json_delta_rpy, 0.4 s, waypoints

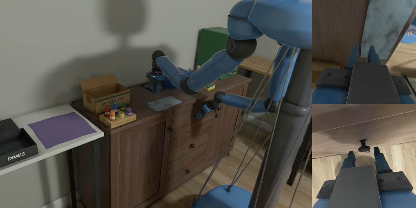R 483 -177 683, 54 0 -84, 0 -100 0, 49. L 633 113 873, 0 0 -100, -100 -4 0, 26. Base. Camera -430 1144 1511, 64 -63 -44, -67 -74 7

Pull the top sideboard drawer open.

{"right": {"position": {"x": 18.0, "y": -0.6, "z": -23.2}, "grip": 0.48}, "left": {"position": {"x": 0.2, "y": 0.0, "z": -0.2}}, "base": {"forward": 0.0, "left": -0.1, "turn_left": 0.0}}
